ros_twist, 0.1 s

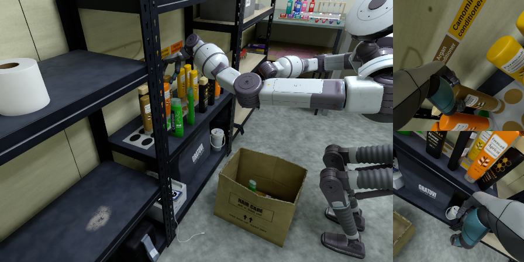R 716 -224 576, -15 0 -99, 99 -1 -15, 51, tips 21 22 153, 30 94 155, 6 94 154. L 1117 94 793, 13 42 -90, -99 0 -15, 33, tips 22 -31 153, 31 -84 154, 6 -84 154. Base. Camera 350 1212 1339, 38 -74 -55, -89 -46 0

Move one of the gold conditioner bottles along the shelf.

right_twist: {linear: {x: 0.000, y: 0.000, z: 0.000}, angular: {x: 0.00, y: 0.00, z: 0.00}}
right_gripper: {position: 0.051}
right_thumb: {thumb_x: 0.000, thumb_y: 0.000, thumb_z: 0.000}
right_index: {index_x: 0.000, index_y: 0.000, index_z: 0.000}
right_middle: {middle_x: 0.000, middle_y: 0.000, middle_z: 0.000}
left_twist: {linear: {x: 0.000, y: 0.000, z: 0.000}, angular: {x: 0.00, y: 0.00, z: 0.00}}
left_gripper: {position: 0.018}
left_thumb: {thumb_x: 0.000, thumb_y: 0.000, thumb_z: 0.000}
left_index: {index_x: 0.000, index_y: 0.000, index_z: 0.000}
left_middle: {middle_x: 0.000, middle_y: 0.000, middle_z: 0.000}
cmd_vel: {linear: {x: 0.000, y: 0.000}, angular: {z: 0.00}}
